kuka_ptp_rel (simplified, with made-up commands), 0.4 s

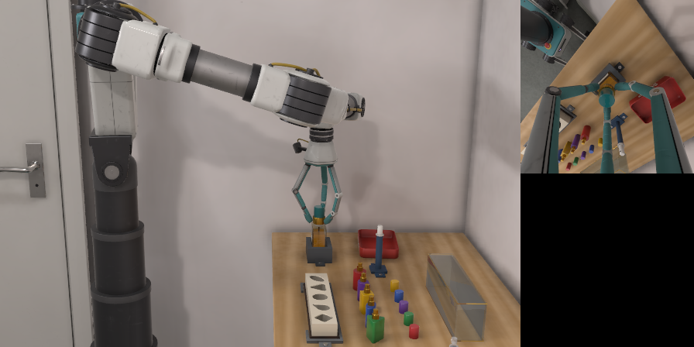R joints 73 11 -93 75 -105 80 -121, 500 90 107, 0 0 -100, 99 12 0, 35, tips 0 -24 199, 21 12 199, -20 12 199. Torso joints 496. Base. Camera 154 -1586 684, 11 96 -26, 99 -12 0

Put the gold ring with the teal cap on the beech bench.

PTP_REL {A1 -2.56, A2 -0.02, A3 3.72, A4 0.07, A5 -3.23, A6 2.56, A7 45.39}
GRIP(39.0)
SET_thumb({thumb_x 0.0, thumb_y -1.1, thumb_z 0.0})
SET_index({index_x 0.9, index_y 0.5, index_z 0.0})
SET_middle({middle_x -1.4, middle_y 1.0, middle_z 0.1})
SET_torso({t1 1.5})
